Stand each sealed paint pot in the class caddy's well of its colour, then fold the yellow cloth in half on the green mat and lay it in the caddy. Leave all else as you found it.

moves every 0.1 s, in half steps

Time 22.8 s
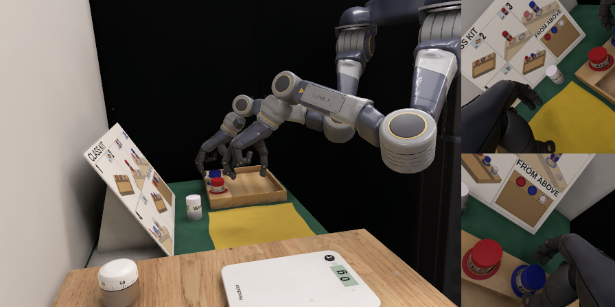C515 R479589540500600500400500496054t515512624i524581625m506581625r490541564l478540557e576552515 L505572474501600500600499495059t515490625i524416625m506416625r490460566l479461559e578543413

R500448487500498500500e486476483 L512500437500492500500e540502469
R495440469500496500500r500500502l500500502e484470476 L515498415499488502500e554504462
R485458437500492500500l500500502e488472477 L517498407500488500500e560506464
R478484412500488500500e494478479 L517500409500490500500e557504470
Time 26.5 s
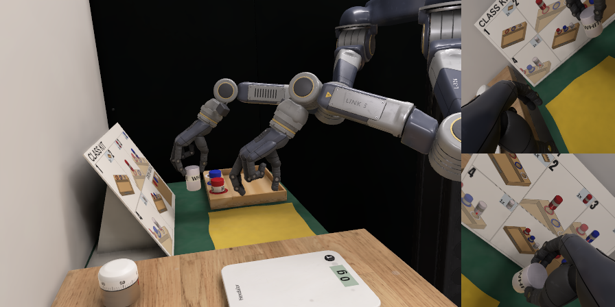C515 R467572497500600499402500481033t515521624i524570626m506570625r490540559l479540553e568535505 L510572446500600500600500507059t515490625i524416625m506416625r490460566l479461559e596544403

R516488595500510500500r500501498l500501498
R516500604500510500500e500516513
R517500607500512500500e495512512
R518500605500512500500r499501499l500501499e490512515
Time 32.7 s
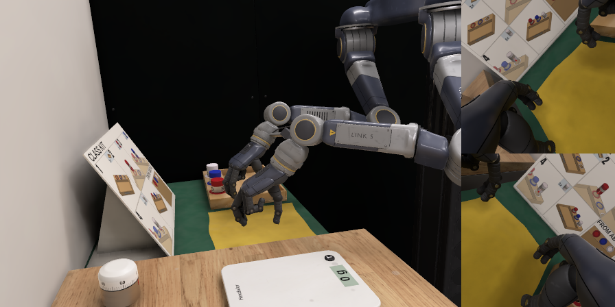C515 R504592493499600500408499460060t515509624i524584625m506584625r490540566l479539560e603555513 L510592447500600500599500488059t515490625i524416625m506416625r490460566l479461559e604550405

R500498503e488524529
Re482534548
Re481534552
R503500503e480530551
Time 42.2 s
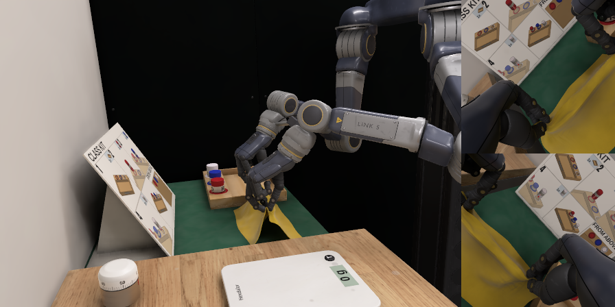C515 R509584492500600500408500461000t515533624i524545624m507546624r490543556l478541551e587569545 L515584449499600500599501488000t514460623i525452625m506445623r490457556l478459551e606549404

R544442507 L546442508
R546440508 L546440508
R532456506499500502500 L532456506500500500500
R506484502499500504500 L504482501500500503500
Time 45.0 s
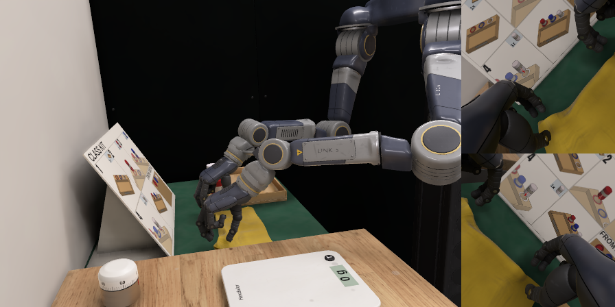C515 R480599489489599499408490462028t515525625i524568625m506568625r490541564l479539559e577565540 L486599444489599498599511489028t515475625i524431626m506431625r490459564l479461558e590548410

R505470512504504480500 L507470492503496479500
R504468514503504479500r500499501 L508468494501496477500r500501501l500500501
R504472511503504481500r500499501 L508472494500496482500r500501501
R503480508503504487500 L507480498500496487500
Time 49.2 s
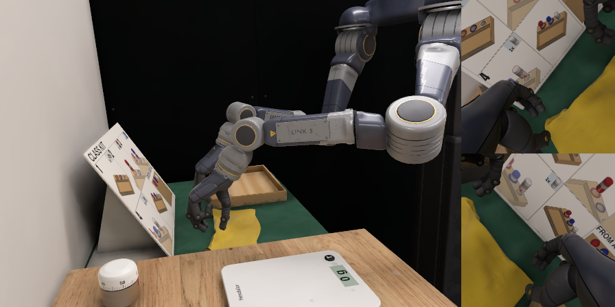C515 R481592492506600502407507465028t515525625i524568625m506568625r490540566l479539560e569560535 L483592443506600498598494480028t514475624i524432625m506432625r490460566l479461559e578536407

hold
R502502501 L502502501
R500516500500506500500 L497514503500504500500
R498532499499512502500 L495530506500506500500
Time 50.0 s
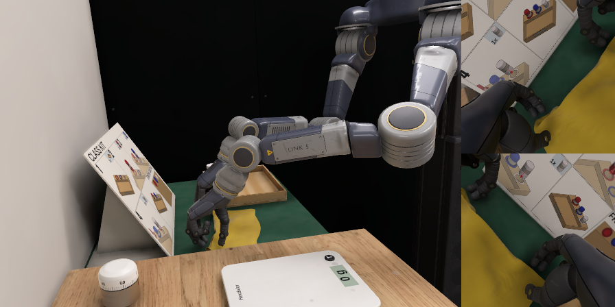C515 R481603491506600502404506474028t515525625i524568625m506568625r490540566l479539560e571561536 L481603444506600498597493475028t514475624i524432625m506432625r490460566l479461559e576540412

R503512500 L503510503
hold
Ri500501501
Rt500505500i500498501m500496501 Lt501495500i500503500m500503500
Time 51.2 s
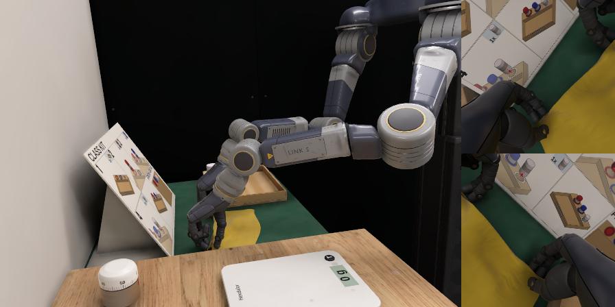C515 R481604490505600501404505474005t515537625i524559627m506555626r490540566l479539560e571561536 L481604444505600499597494475010t515465625i524438626m506441625r490460566l479461559e576540412

Rt500505500i500491499m500494500 Lt500495500i499508499m500505500
Rt500506500i500492499m500494500 Lt500495500i500508500m500506500
Rt500507499i500492498m500494499 Lt500494500i500506500m500506500
Rt500506498i499495498m500496498 Lt500492499i500508499m500507499
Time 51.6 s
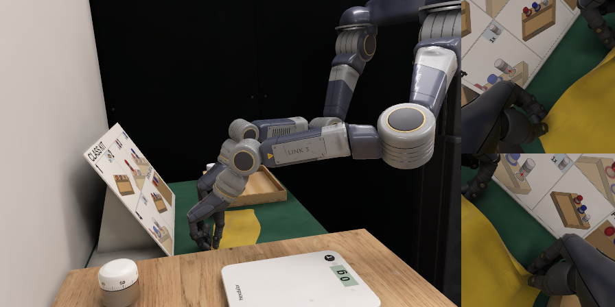C515 R481604491505600501404506474000t515539626i525552626m507552627r490540566l479539560e571561536 L481604444505600499597494475002t515462626i524445627m507445627r490460566l479461559e576540412

Rt501512496i498493497m499493496r500500499l500500499 Lt500492499i500509498m500508499
Rt501519493i497491496m498490494r500500497l500500497 Lt500493498i499505499m499505498
Rt502523491i497490496m498488494 Lt501485495i497507497m499508496r500500498l500500499
Rr500500497l501500497 Lt502478492i496510496m498511494r500500497l500500497
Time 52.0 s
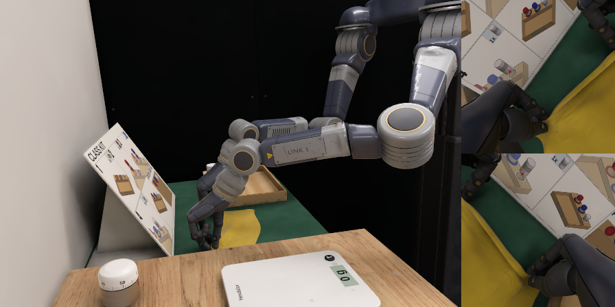C515 R481604491506600502404506474000t515539626i525549625m505550626r490540564l479540557e571561536 L481604444506600498597494475000t514461626i524449626m507447627r490460565l479461559e576540412

Rr500500497l501501498 Lt503476491i497511496m499512494r500500497l501500497
Rr500500497l501501498 Lr500500497
Rr500500497l500500498 Lr500500497l501499498
R503502503r500500497l500500498 Lr500500497l500500498
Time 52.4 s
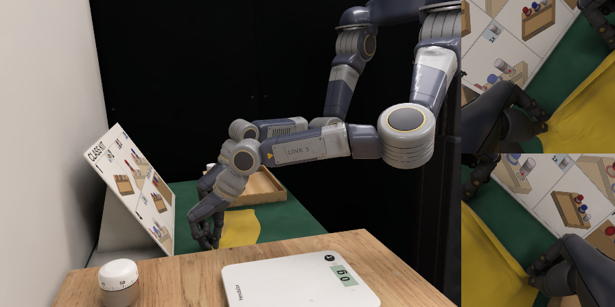C515 R481604491506600502404506474000t515539625i525548625m504549625r490540560l479540554e571561536 L481604444506600498597494475000t515461626i525451625m508448627r490460562l479461556e576540412

R504496501499500504500l500500498 L506498502500500503500r500500497l500500498
R506490500498500509500r500501498l500501498 L507492504502500507500r500500497l500500498e512500489
R507478498498500514500 L509480505502500513500l500499498
R510470498500500518500l500501499 L510470506502500520500r500499498l500499498
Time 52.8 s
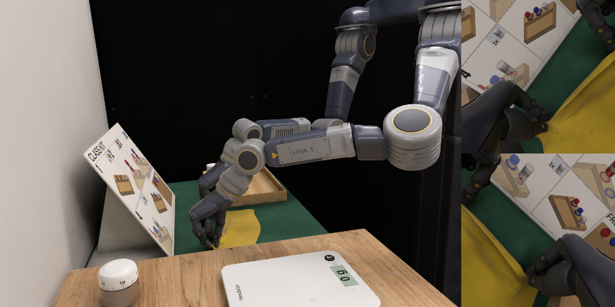C515 R481602490500600501403500474000t515539625i525548625m504548625r490541557l479541552e574563537 L481602444500600499597500475000t515461626i525451625m509448627r491460558l479460553e579541410

R515464497499500520500r499501499l500501499 L515466507502500520500
R517462499499500520500 L517464504502500520500l500499499
R518462500499500520500r500501499 L519462503500500521500r499499499
R520462501499500520500r500502499 L520462501502500520500l500499499
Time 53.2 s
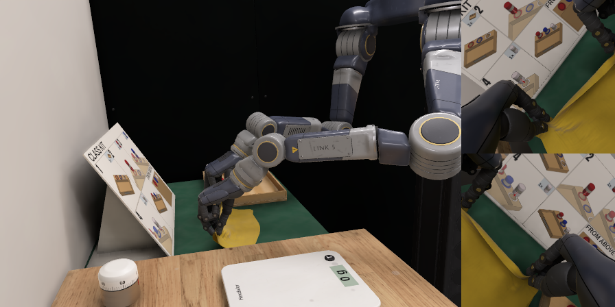C515 R484594489484599500405485474000t515539625i525548625m504548625r490542556l478542551e580566540 L484594445484599500596515475000t515461626i525451625m509448627r490459557l478459552e589545407

R518468500500498516500 L517468502501500514500r499498499
R514478502501500511500 L513478503499500510500
L506488502
hold
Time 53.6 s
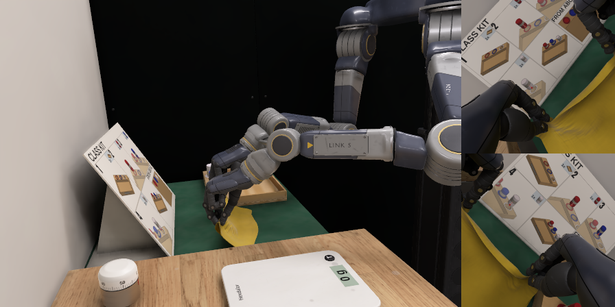C515 R486589489475597500406476474000t515539625i525548625m504548625r490543556l478542551e584568543 L486589445476597500594523475000t515461626i525451625m509448627r490457556l478458551e595548407

R500500503 L502498501
hold
hold
hold
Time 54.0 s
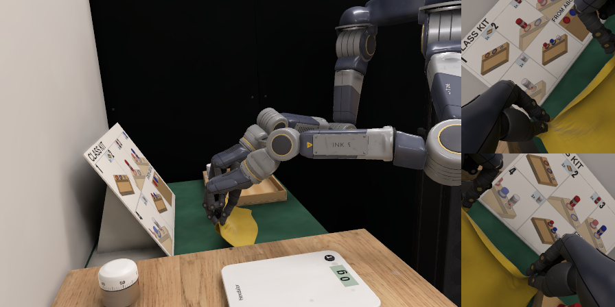C515 R486589489476597500406476474000t515539625i525548625m504548625r490543556l478542551e583568542 L486589445476597500594523475000t515461626i525451625m509448627r490457556l478458551e595548407

R510486501498500499500 L511486502
R520472501500502497500 L520472501500502497500
R533454502500506494500 L533452502500502494500e507478477
R540438503498508493500 L541436501498502493500
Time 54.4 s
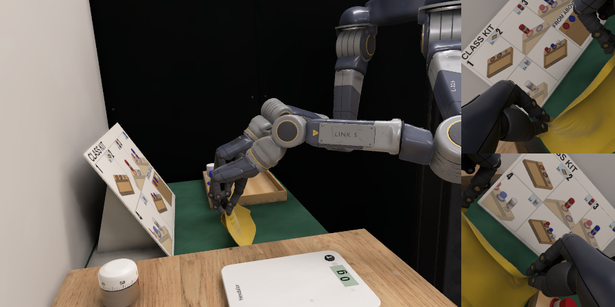C515 R491582490479598500405479477000t515539625i525548625m504548625r490543556l478542551e584568542 L492581445479598500594520474000t515461626i525451625m509448627r490457556l478458551e597546404

R546430502498508493500 L546430502499504492500
R547430503499508492500 L547430503499504492500
R547434516498508490500 L548434518499502492500
R545444536498508490500 L547444538499502492500e489476485
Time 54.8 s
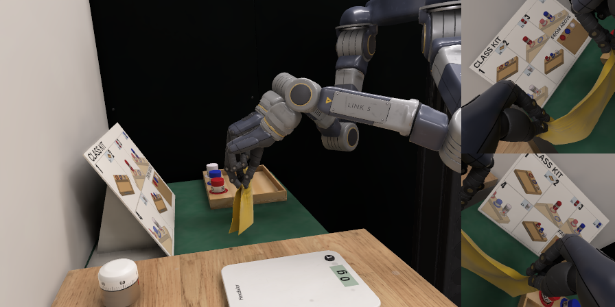C515 R502567492485599500403485483000t515539625i525548625m504548625r490543556l478542551e583567539 L502567447485599500595515472000t515461626i525451625m509448627r490457556l478458551e599540399

R538464564 L543464566500502494500e477486499
R531484587501502496500 L539484586500502494500
R527494597 L534494595498502496500
R527496597500502497500 L533496597500502497500
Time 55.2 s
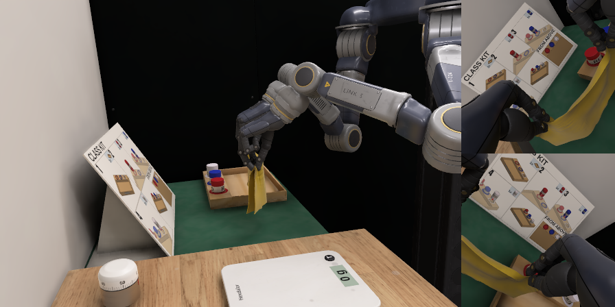C515 R508563510487599500402487485000t515539625i525548625m504548625r490543556l478542551e587569545 L510563466488599500595511470000t515461626i525451625m509448627r490457556l478458551e592540401

R526498596498502496500 L534496595500502497500e450506534
R524498595500502497500 L534496592500502497500e445502537
R524496595500502497500 L533496594e441502544
R526496596500502497500 L534496595498502499500e440502551
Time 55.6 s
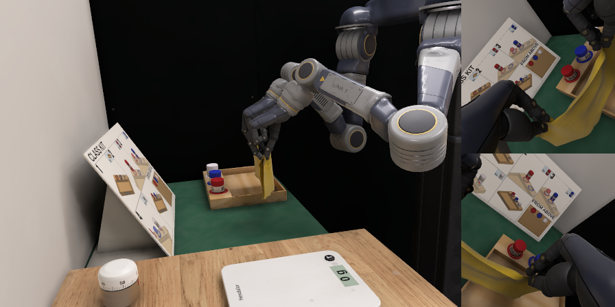C515 R514563531489599499401489487000t515539625i525548625m504548625r490543556l478542551e593571553 L517563487490599500595510469000t515461626i525451625m509448627r490457556l478458551e580541410

R526498596500502497500 L534498595500504497500e441500560
R526498596500502497500 L534498595500502497500e441498565
R526498593500502497500 L534496592500502497500e443496572
R524498592 L532496591e449494575
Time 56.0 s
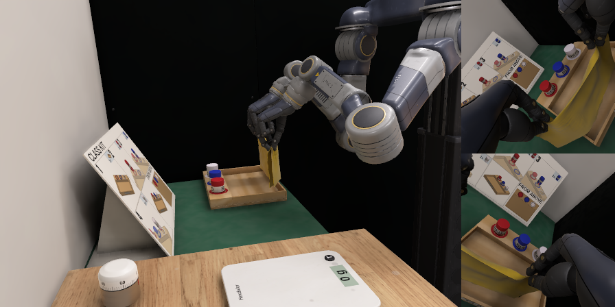C515 R519563553491600498401491488000t515539625i525548625m504548625r490543556l478542551e598572556 L524562508492600499594507467000t515461626i525451625m509448627r490457556l478458551e567541424

R524498586500502497500 L531498587498502499500e455492577
R521500576 L529500580e466492574
R513512559501502498500 L522510561e480498554
R507526538 L511520539
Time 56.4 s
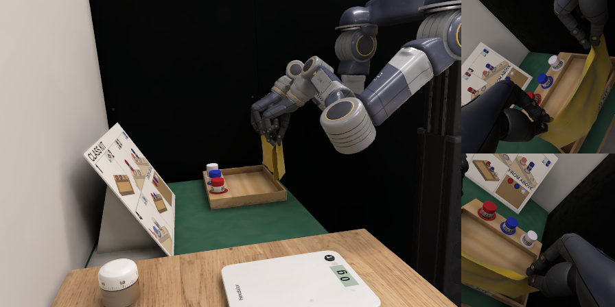C515 R522565568492600498401492489000t515539625i525548625m504548625r490543556l478542551e599572557 L529564524492600499594507467000t515461626i525451625m509448627r490457556l478458551e559539440

R498534517 L502532520
R493538505 L495538506
R489540498500500503500 L492542501502502501500
R483538496 L484540497
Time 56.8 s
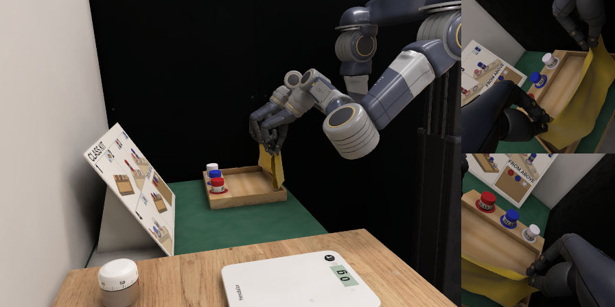C515 R520573569492600498401492489000t515539625i525548625m504548625r490543556l478542551e606572559 L527573526492600499594507466000t515461626i525451625m509448627r490457556l478458551e561542441

R474538493499500504500 L477538493499500504500e510506488
R465536491499500507500 L467536493499500507500e506502490
R460534492501500508500 L460536492499500507500e505504491
R457532492501500508500 L457534492499500507500e505504494
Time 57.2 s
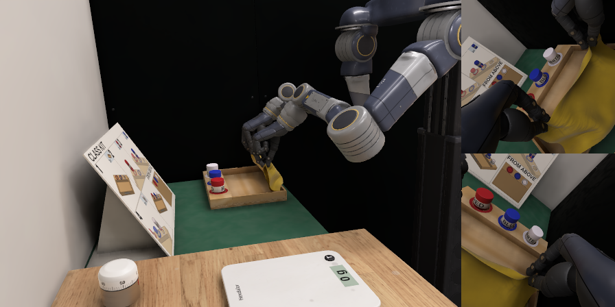C515 R511582568487599498401487489000t515539625i525548625m504548625r490543556l478542551e609572560 L519581524488599498593511466000t515461626i525451625m509448627r490457556l478458551e562544439

R455532491498500509500 L454532492501500508500e504504495
R457534492498500509500 L457534492501500508500e505504497
R461534493499500510500 L460536492499500510500e506504500
R464534493499500510500 L464536493499500510500
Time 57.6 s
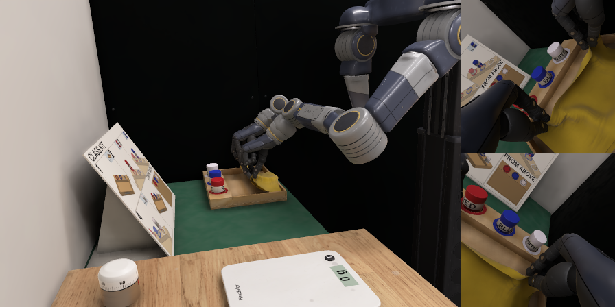C515 R501590566481598497402481489000t515539625i525548625m504548625r490543556l478542551e607572560 L508589522481598497593517466000t515461626i525451625m509448627r490457556l478458551e563544438

R467536493499500510500 L466538494499500510500
R468536494499502510500 L468538494498500509500
R473532495499502507500 L473532495499500507500
R480524496499500507500 L480524496500500506500
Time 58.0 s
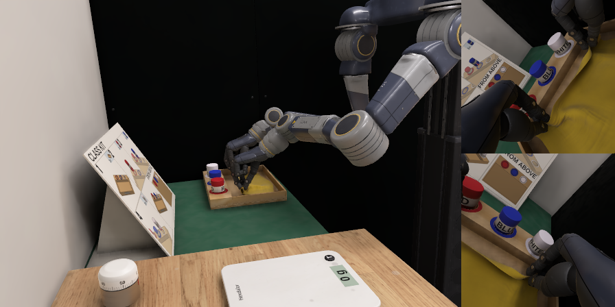C515 R494597565475597496404475490000t515539625i525548625m504548625r490543556l478542551e606572559 L501597521476597496591521466000t515461626i525451625m509448627r490457556l478458551e565546439

R490512497 L490514497
L498504499500500503500
R503498500 L503498500
hold
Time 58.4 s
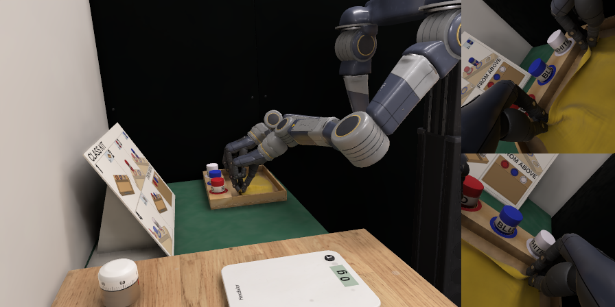C515 R493598565474596496404474490000t515539625i525548625m504548625r490543556l478542551e606572559 L500598521474597496591523466000t515461626i525451625m509448627r490457556l478458551e565547440

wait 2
R501500498 L500498497
R503500497 L501498496
R503498497
hold
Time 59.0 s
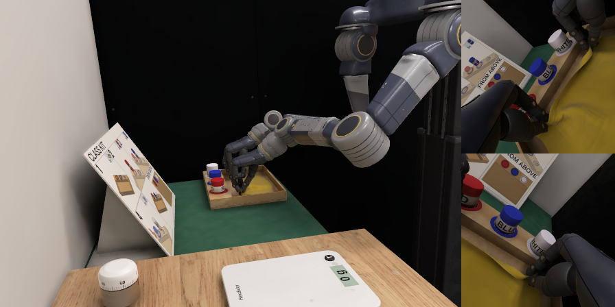C515 R493599565474596496404474490000t515539625i525548625m504548625r490543556l478542551e606572559 L500598521474597496591523466000t515461626i525451625m509448627r490457556l478458551e565547440

hold
Rt502522492i496492497 L503498500
R501496498t501515494i497497498m501497497r500499502l500499501 L501496498t502484495i498504499m497506496r500501502l500501501
R501494498t500502498i499507501m501507499r500499504l501499502 L501494498t501497498i500494500m498497498r500501503l501501503
R503492500t500493499i500512500m502513500r500497507l501498507 L501492498t501507499i499492500m499491499r500502508l501502507
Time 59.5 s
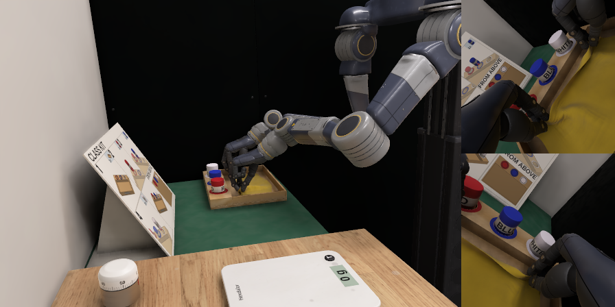C515 R493598565474596496404474490000t514539624i524551626m505552624r490542559l479541553e606572559 L500597521474597496591523466000t514460625i525448626m507445626r490459558l478459553e565547439

R506482500t501492500i501514501m502513501r500498507 L506482500t501509499i499488500m499491499r500501505l501501504
R508468499t501492500i500513500r500499505 L510466501t500510499i499489499m499492500e488488495
R516452500i500505499m500503500l500499502 L517450499t500504500i500494500m500497500r500500502l500500502e487482491
R526440501t500498500i499501499m500501500r500500502 L525440495t500503500i500497500m500498500e490484487
